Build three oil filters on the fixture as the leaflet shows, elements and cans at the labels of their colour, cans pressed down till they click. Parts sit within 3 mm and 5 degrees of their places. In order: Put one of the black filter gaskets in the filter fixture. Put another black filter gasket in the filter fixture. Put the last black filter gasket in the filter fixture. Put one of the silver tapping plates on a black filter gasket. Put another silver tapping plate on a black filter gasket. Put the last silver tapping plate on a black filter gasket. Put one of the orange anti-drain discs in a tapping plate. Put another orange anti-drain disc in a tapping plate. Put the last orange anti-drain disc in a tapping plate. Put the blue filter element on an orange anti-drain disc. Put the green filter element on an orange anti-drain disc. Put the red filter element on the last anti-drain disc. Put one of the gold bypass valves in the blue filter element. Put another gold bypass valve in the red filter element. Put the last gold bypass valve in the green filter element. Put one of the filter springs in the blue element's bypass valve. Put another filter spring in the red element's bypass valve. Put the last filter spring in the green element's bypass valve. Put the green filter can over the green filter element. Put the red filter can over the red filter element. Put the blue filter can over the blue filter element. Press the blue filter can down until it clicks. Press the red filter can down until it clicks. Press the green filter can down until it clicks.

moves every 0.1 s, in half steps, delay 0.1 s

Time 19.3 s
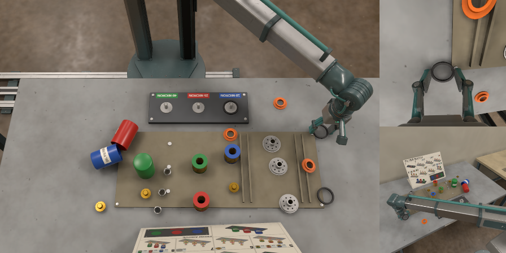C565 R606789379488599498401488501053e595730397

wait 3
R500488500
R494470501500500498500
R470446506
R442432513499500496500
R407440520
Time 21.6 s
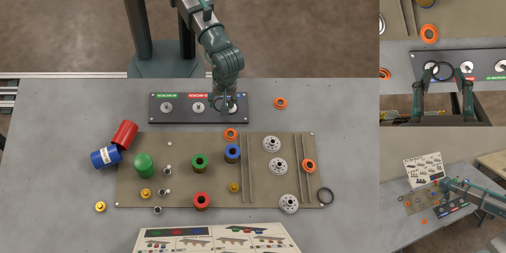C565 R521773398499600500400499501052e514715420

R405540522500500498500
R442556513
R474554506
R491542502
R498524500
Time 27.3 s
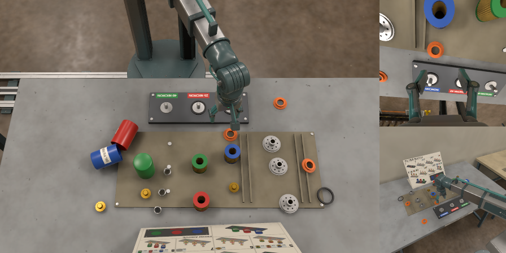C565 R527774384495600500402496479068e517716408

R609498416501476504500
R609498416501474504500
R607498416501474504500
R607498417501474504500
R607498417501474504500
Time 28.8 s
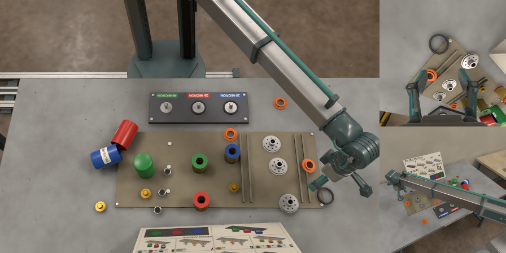C565 R595774331484599500429488430068e588716353

R544542461502484502500
R517538479
R504528493
R498518500500498500500
hold
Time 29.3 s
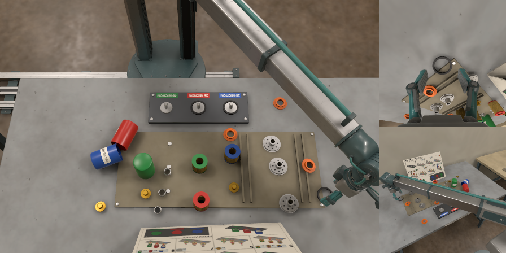C565 R603781324482598500436488424068e598723344

R498506500
hold
hold
hold
R500514500
R498528500
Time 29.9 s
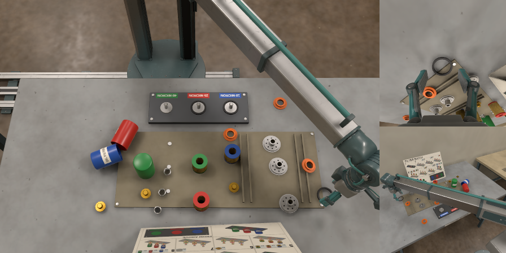C565 R603782324482598500436488424068e598724344

R496536499
R496532499
R496522499
R498514500
hold
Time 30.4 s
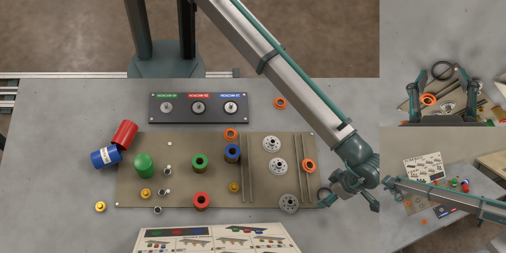C565 R602788324482598500436488424068e598730344

hold
R500500500500500500480
hold
hold
hold
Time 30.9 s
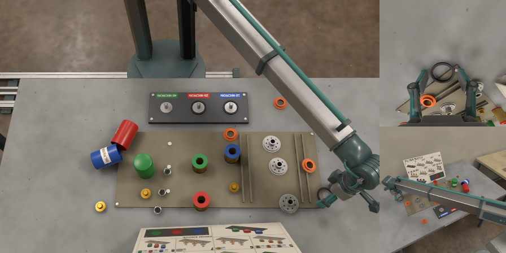C565 R602789324482598500436488424060e598730344

hold
hold
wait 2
R500486500
R498466502
R486434507500502498500
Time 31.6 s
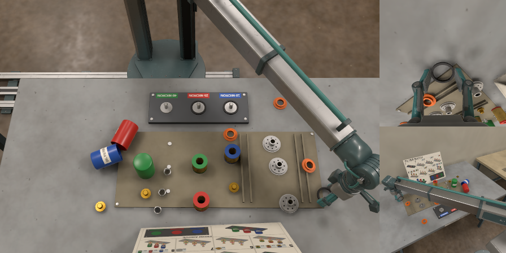C565 R602788324482598500436488424053e598730344

R471412518499504496500
R443410536499504496500
R416426553499504496500
R397452565501504496500
R388476571501504496500
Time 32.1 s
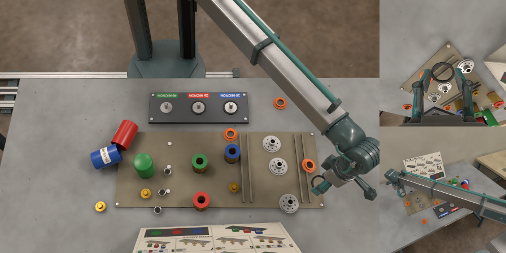C565 R592771330485599500434489426053e589716350

R383492574501504496500
R381498574499504496500
R381500574499504496500
R379502573499504496500
R381504574501504496500
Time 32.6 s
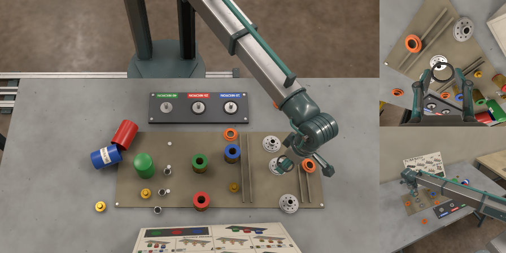C565 R567770346488599500432492428053e563713366

R381504574501504496500
R380502576501506496500
R380502576
R378502575499504496500
R381504574499504496500
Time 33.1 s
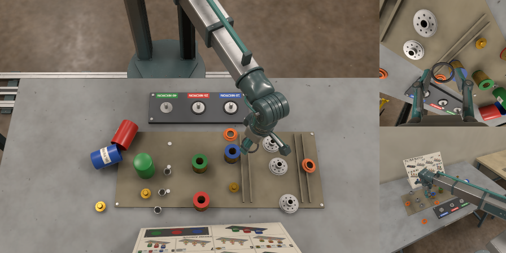C565 R542770362491600500429494430053e538713382

R381504574499504496500
R381504574501506496500
R380502576
R380502576501504496500
R380502576500504498500
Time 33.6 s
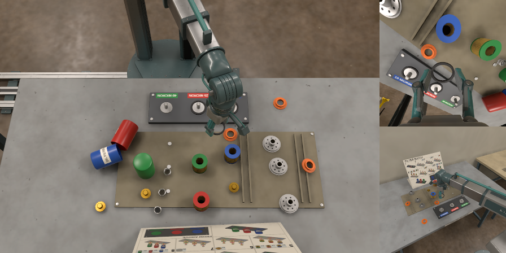C565 R516771377495600500427496432053e513713399

R381504574501504496500
R381504574501506496500
R381508574
R383516572498504498500
R390528568498504498500
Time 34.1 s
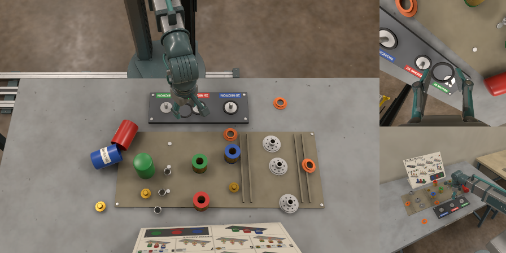C565 R491772393498600500424499435053e489714416

R419546551500504498500
R450560532500504498500
R478556514
R493542505
R498522502
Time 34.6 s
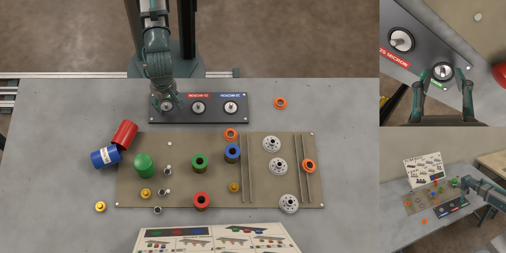C565 R477782402500600500423500437053e475721426

R500512500
R500506500
hold
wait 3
R500502500
R500504500
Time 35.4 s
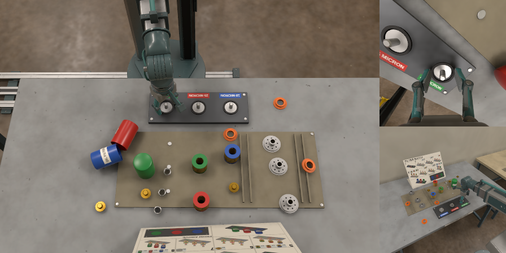C565 R477784402500600500423500437053e474724426

R500506500
R500508500
R500508500
R500508500
hold
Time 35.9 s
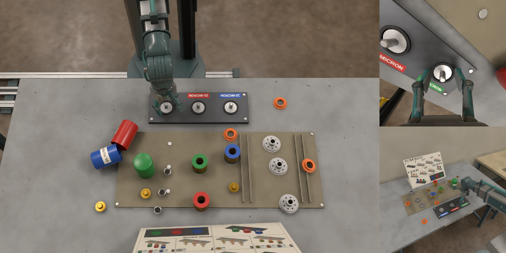C565 R477786402500600500423500437053e474725426

hold
R500500500
hold
hold
hold
R500500500500500500512
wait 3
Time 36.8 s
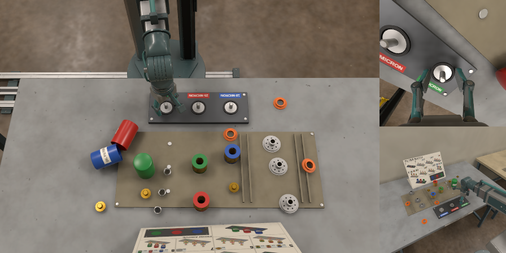C565 R477786402500600500423500437060e474725426

R500500500500500500469
R502488498
R505474497
R522454484
R542440467
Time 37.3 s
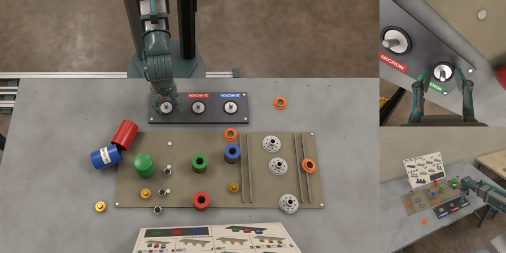C565 R477784401500600500423500437047e475724426

R572444444
R594456431
R611474427
R619482428
R622488433
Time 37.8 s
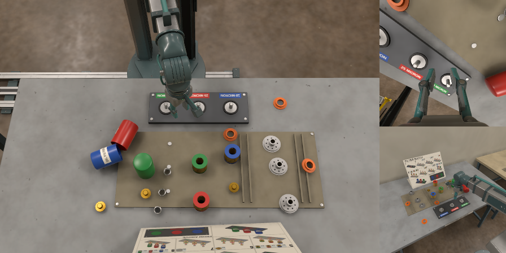C565 R492774391500600500423500437034e487716415

R625488438
R628488443
R628488449
R631488454
R632488458
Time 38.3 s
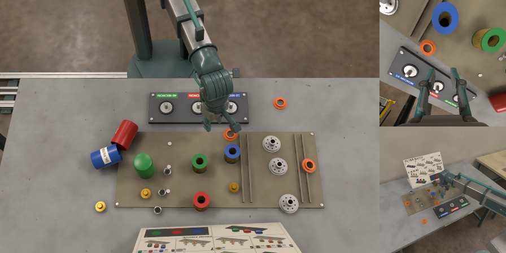C565 R519771378499600500423499437034e510714401

R633488464
R634488469
R635492475
R636498479
R614516485
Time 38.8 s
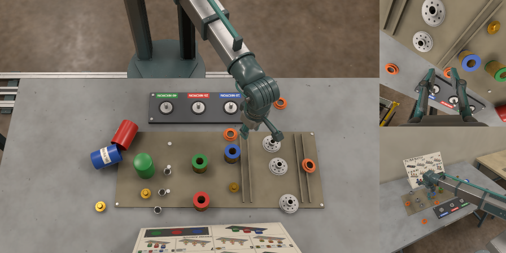C565 R547769370499600500423499437034e535712392

R587532489
R550538495
R525532497
R508522500
R500514500
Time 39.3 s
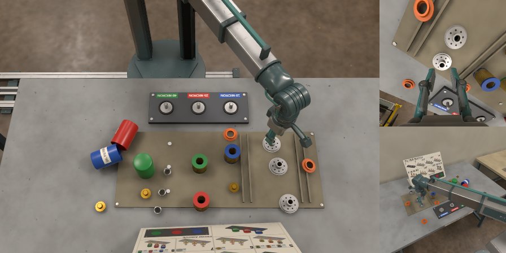C565 R564774368499600500423500437034e551716389

hold
R500504500
R500502500
hold
hold
hold
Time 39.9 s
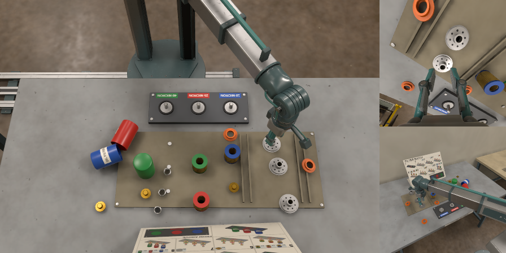C565 R564776368500600500423500437034e551718389

R500512500
R500526500
R502540500
R502544500
R500538500
R500526500
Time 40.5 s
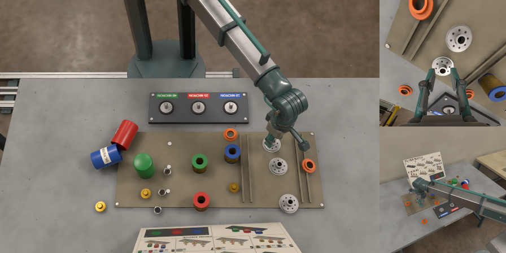C565 R564782368500600500423500437034e551723389

R500516500
R500510500
hold
hold
R500500500500500500480
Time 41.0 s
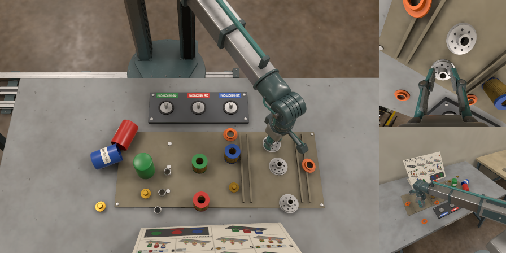C565 R564785368500600500423500437034e551726389

hold
hold
hold
hold
hold
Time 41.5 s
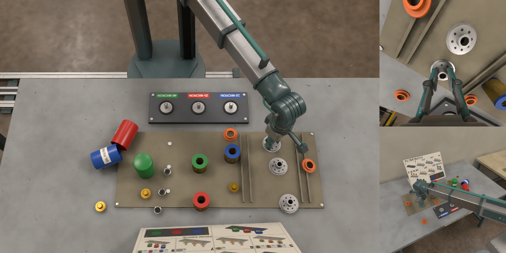C565 R564785368500600500423500437021e551726389

hold
hold
R500484500500500500504
R495468503
R479446522
R457436544
